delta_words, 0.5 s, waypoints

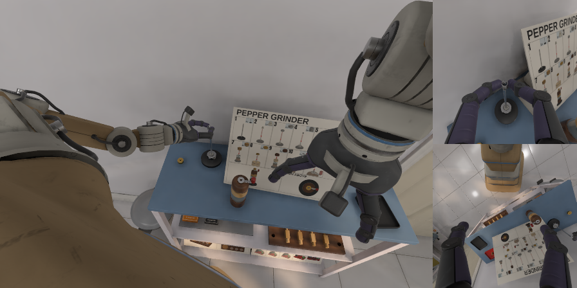R 157 307 141, 0 100 0, -75 0 66, 126, tips 0 -74 146, 0 74 147. L -28 508 515, 62 46 64, 72 0 -70, 7, tips 0 12 145, 0 -12 146. Base. Head 41 49. Camera 713, 0 76 65, 100 0 0

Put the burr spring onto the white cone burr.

R right 0 L right 5 down 89 away 8 cw 1 close 7t500491496i500513494 B500500500
